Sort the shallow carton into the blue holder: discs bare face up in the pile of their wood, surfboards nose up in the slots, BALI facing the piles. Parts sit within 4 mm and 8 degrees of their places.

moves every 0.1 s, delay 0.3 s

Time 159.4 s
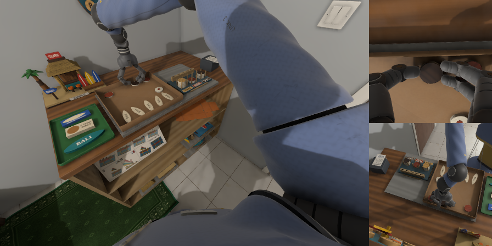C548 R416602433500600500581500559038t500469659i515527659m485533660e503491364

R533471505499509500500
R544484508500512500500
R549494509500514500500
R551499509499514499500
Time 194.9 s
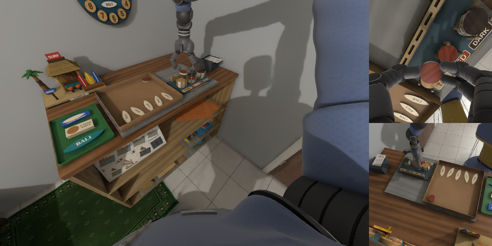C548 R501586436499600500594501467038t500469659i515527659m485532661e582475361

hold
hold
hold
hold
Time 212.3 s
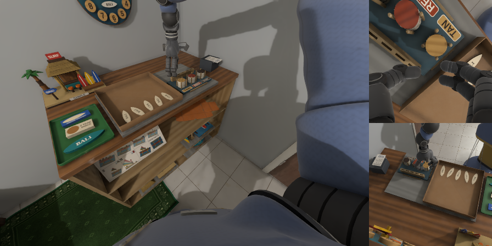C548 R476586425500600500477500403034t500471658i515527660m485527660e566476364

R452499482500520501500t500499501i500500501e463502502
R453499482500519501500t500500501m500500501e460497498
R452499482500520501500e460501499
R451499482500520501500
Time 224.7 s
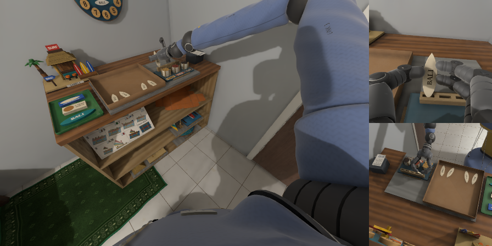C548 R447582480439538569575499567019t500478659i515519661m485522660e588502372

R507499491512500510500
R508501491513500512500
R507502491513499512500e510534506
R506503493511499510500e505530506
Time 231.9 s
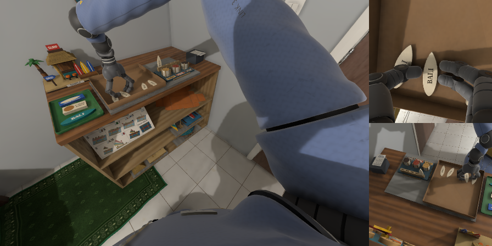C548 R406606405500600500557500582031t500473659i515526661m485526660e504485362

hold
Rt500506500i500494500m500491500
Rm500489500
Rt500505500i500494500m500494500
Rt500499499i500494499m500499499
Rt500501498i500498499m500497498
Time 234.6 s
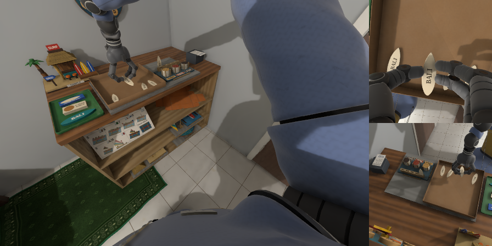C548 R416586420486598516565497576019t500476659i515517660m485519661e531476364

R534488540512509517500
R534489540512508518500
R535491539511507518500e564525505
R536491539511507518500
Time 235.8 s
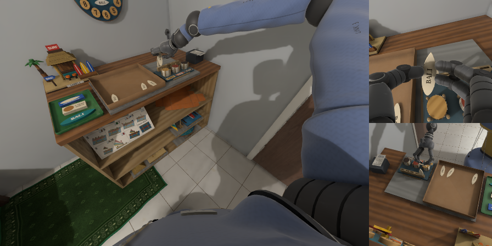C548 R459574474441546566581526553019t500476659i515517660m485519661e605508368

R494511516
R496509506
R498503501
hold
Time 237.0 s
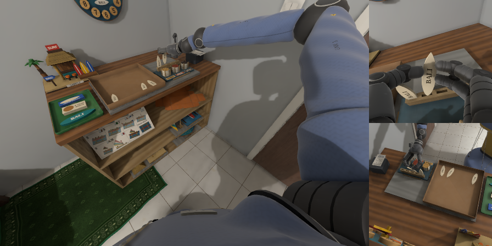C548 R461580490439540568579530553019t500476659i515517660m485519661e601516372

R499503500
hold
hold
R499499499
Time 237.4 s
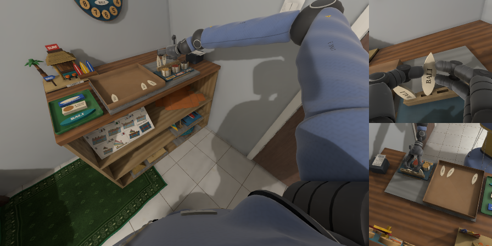C548 R460583491439541568580530553019t500476659i515517660m485519661e600517373

R499498499501500500500
R499499500502500500500
hold
R500499498503500502500
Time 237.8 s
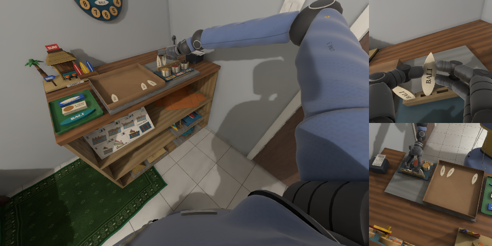C548 R460583491439541568579530553019t500476659i515517660m485519661e600517373

R501499496505500504500
R503500494509500507500e513519499
R504500492513499509500
R504500489516499508500t500511493i500493496m500491496
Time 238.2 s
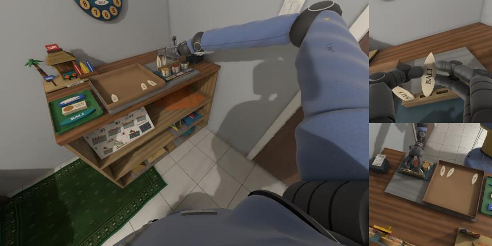C548 R460583491438536570579529554019t500476660i515517660m485519661e602520373

R503501489517499506500
R499501488517498502500
R497502489517499498500
R495502489516499495500
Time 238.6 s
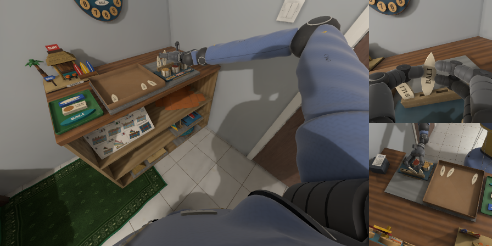C548 R462583487435514575575526561019t500476659i515517660m485519661e608530372

R494504490513499494500e492504504
R494505492510499493500e486493505
R494505493508500494500e484487505
R497502496505500496500e489489503
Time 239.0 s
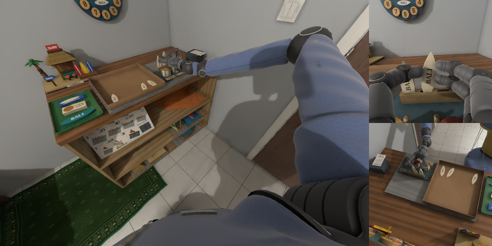C548 R461584483434502575575507566019t500476659i515517660m485519661e607533373

hold
hold
hold
hold
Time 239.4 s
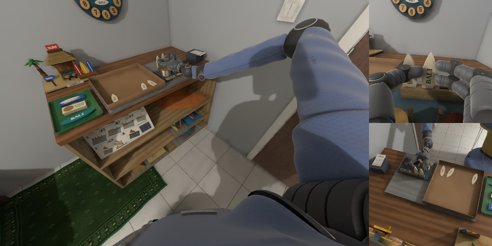C548 R460586482434501575575497566019t500476659i515517660m485519661e603528374

Rt500507496i500496498m500494497
Rt500501500i500499500m500499500
Rt500499500i500501500m500501500
Rt500497500i500503500m500503500
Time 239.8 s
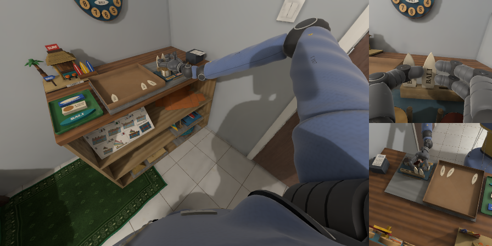C548 R459586482434501575575497566019t500476660i515517660m485519661e602528374

Rt500496500i500504500m500505500
Rt500498499i500505500m500505499
Rt500500499i500504500m500503499
hold
Rt500501500
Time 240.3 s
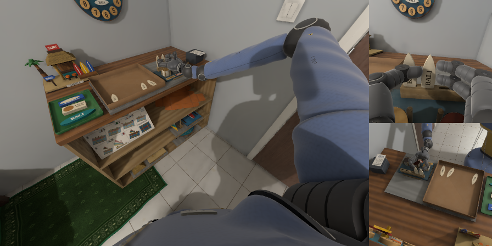C548 R459586482434501575575497566026t500473660i515520660m485523661e602528374

hold
Rt500501500
hold
hold
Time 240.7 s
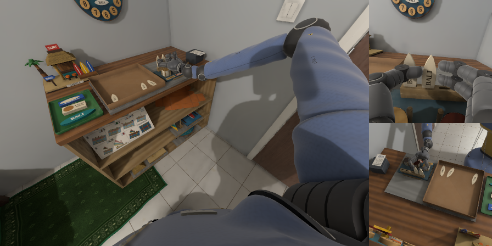C548 R459586482434501575575497566027t500474659i515523660m485525660e602528374

hold
hold
hold
hold
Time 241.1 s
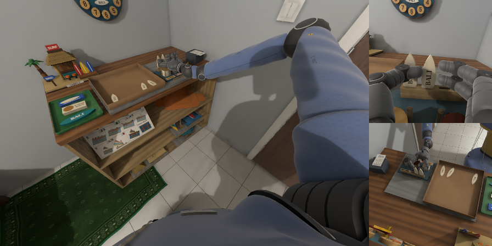C548 R459586482434501575575497566027t500474659i515523660m485525660e602528374

hold
hold
R503496494499500499500t500498500i500502500m500501500
R507493489498500498500
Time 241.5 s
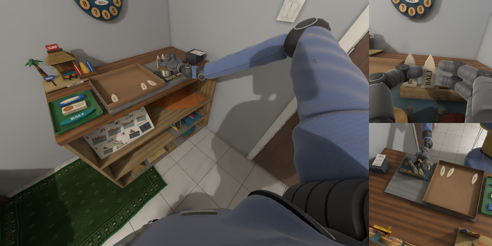C548 R459586482434501575575497566027t500474659i515523660m485525660e602528374

R509484486492500493500
R508479485486500488500i500501500
R501480480481500485500e502443484
R492491476477501484500e485444489
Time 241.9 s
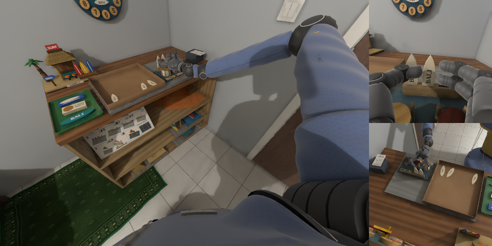C548 R462584478434508575575498566030t500473659i515525660m485525660e607523371

R483498474476502484500e470448494
R478504472475503484500
R475506470474504483500
R475507469474504483500
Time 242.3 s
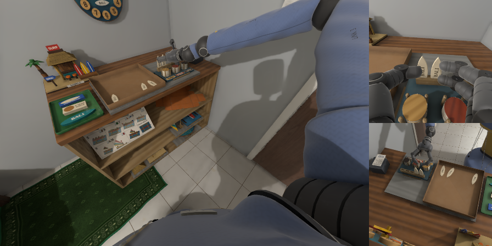C548 R460580469440542568575502566030t500473659i515526660m485525660e603500366

R475507469475505483500
R474508469475505483500e427474502
R474509469476505482500
R474510469477506482500
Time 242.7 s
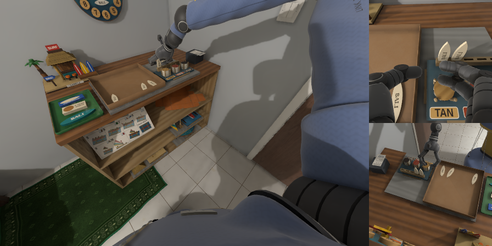C548 R451585456456576549580507560030t500473659i515526660m485525660e581485367

R474510469477506482500e419508507
R474512469478506482500e420525511
R475514466481505485500e424524507
R475515465486504488500e432513497
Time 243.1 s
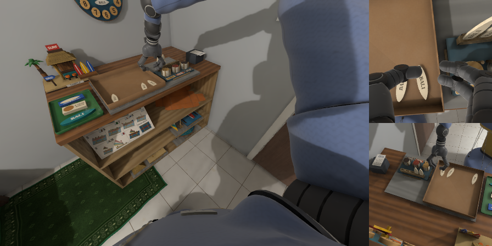C548 R442589443481596522586506550030t500473659i515526660m485525660e550480368

R480512471491502492500e451508495
R486510480496501496500
R493505490
R497502496
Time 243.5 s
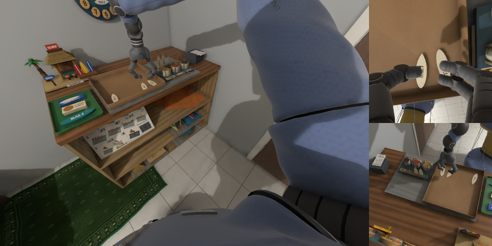C548 R433595429499600501590501544030t500473659i515526660m485525660e526485368

hold
hold
R499504498
R499508498
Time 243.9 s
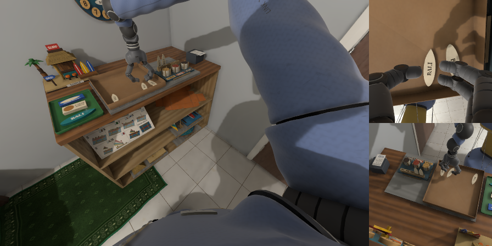C548 R431597427500600500590500544030t500473659i515526660m485525660e523486368

R499513499
R498515499
R498514499
R499510499
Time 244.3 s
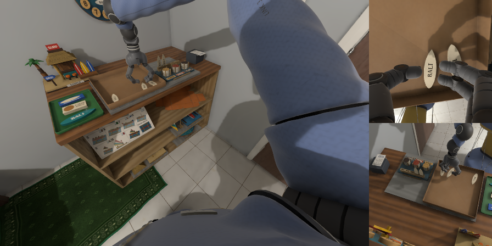C548 R431600427500600500590500544030t500473659i515526660m485525660e523488369

R499505499
hold
hold
hold
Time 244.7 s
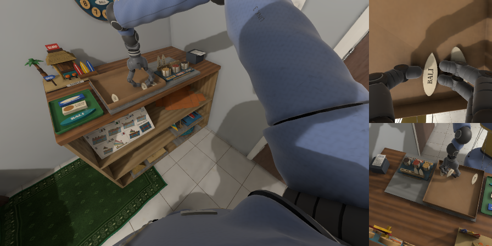C548 R431605427500600500590500544030t500473659i515526660m485525660e523491370

Rt500506500i500492500m500495500
Ri500490500
Ri500495500m500495500
Rt500503500i500496500m500494500
Rt500503498i500497499m500496498
Rt500508495i500493497m500492496
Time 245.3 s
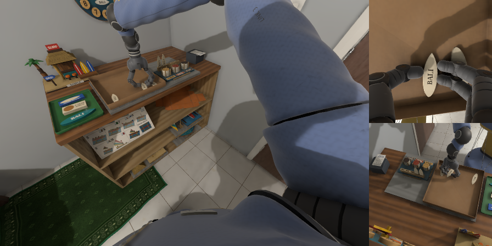C548 R431605427500600500590500544020t500477659i515519660m485522661e523491370

Rt500512492i500490494m500489494
hold
Rt500515492i500488494m500487494
hold
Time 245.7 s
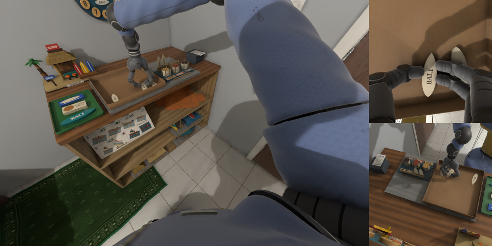C548 R431605427500600500590500544019t500477659i515518660m485521660e523491370

Rt500514492
Ri500489495m500488495
hold
R500496498
R500489498t500513493m500489495
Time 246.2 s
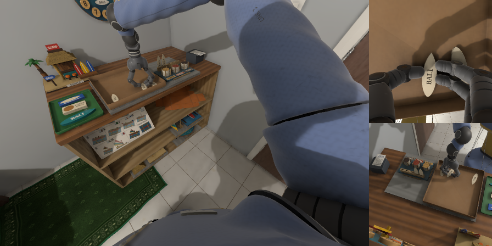C548 R431605427500600500590500544019t500477659i515518660m485520660e523491370

R500478500501501500500i500490495
R502466504502501501500
R507462512505500505500
R515465524510500509500
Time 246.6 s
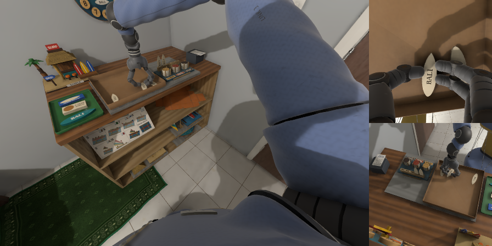C548 R431602427500600500590500544019t500477659i515517660m485520661e524488369

R523473534514501513500t500512493i500491496
R525479538516502515500
R526484539517501516500m500490496
R527485539519501517500
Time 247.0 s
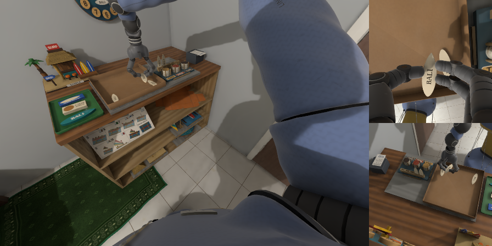C548 R436588435491599511590504544019t500477659i515517660m485520661e541482369

R528487538519501518500
R530488538518501518500
R531489538518501518500e568529499
R530489537518501518500
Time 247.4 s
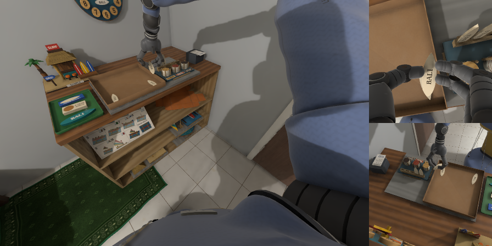C548 R445582451472590533589512544019t500477659i515517660m485520661e563484369

R530491536518501518500
R532493537519501518500
R529495536517500516500
R523497536513500512500
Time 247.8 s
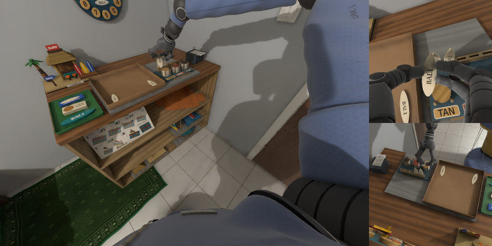C548 R458576470450566556585524548019t500477659i515517660m485520661e597499368

R514501536509500508500
R503506533505500505500e494521509
R498510527
R495511516
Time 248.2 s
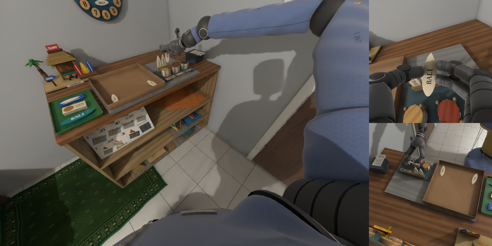C548 R469574486440542568580529553019t500477659i515517660m485520661e609513368

R496509506
hold
hold
hold
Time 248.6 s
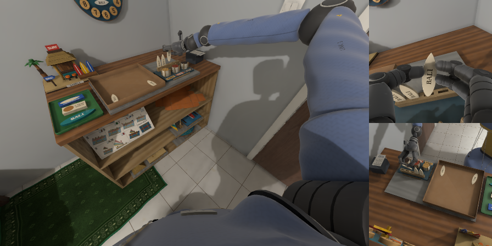C548 R468579496438539569579530553019t500477659i515517660m485520661e605517371

hold
hold
R499503500
R498506501
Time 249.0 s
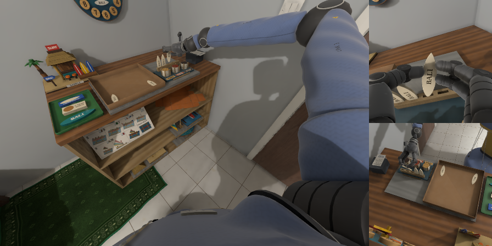C548 R468579496439538569579530553019t500477659i515517660m485520661e605517371

R497507501
R497505501
R498503501
R499501500
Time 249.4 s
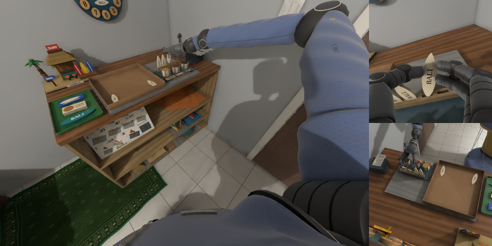C548 R468582497439539569579530553019t500477659i515517660m485520661e604519371

R499501499
hold
Ri500492496m500491496
hold
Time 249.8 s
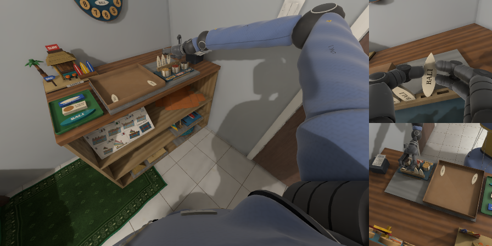C548 R467583498439538569579530553019t500477659i515517661m485520661e604520372

Rt500511494
R499499499501500500500
R499498499502499501500
R499498500
R499499500502500501500
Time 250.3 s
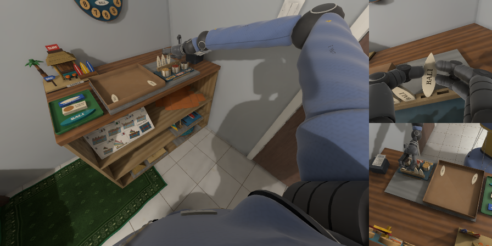C548 R467583498439538569579530553019t500477659i515517661m485520661e603520372

R499499498503500502500
R501500496505500504500
R503499494509500507500
R505500491513499509500
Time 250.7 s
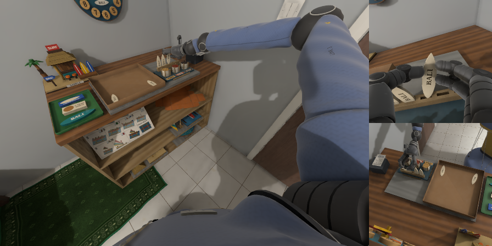C548 R467583498437535570578530555019t500477659i515517661m485520661e605522372

R504500489516499508500
R503501489517499506500
R500501488517499502500
R498502488516499498500e497515503
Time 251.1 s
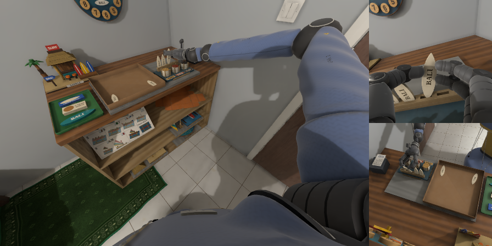C548 R469582495434516574575529560019t500477659i515517661m485520661e610531371

R495503489514499494500
R493504490512500491500
R494504492508500492500e493498503
R496505494506500494500e492494503
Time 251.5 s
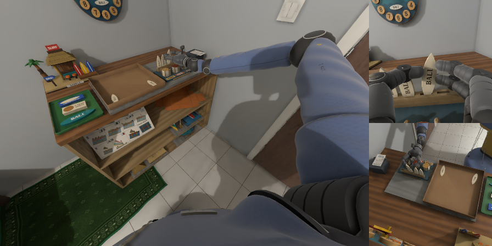C548 R468583491433502575574512566019t500477659i515517661m485520661e611536371

R497503496504499496500e491492503
R498502497e494495502
R499502498500500499500t500509494m500492496e495499502
hold
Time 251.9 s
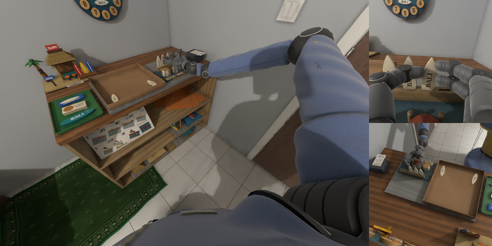C548 R467585489433501574574498567017t500478659i515516660m485520661e608533373

Ri500494497
hold
R499498499500500500500
hold
hold
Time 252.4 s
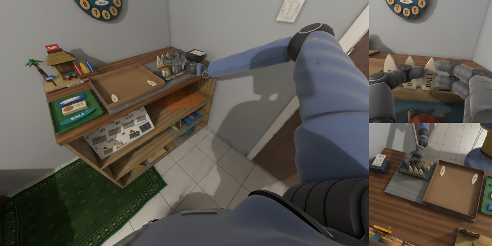C548 R467585489433501575575498567017t500478659i515517660m485520661e607531373

hold
Rt500508496i500495497m500493497
Rt500503498i500498499m500497499
Rt500499500i500501500m500501500
Rt500498500i500502500m500502500
Rt500496500i500504500m500504500
Rt500496500i500507500m500504500
Rt500498500m500503499
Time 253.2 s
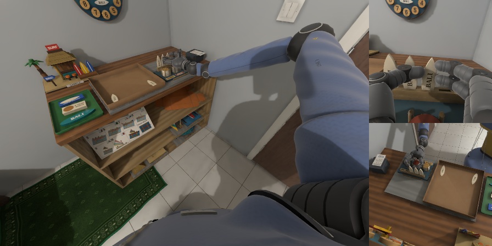C548 R467585489433501575575498567018t500478658i515517660m485520661e607531373

hold
hold
hold
hold
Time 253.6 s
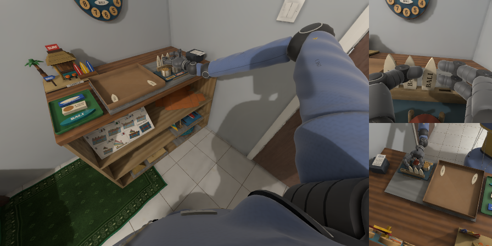C548 R467585489433501575575498567027t500474658i515523660m485524660e607531373

R504498494499500499500
R508496489498500497500
R510487486493500493500
R510480486487500489500
R507479489487500489500
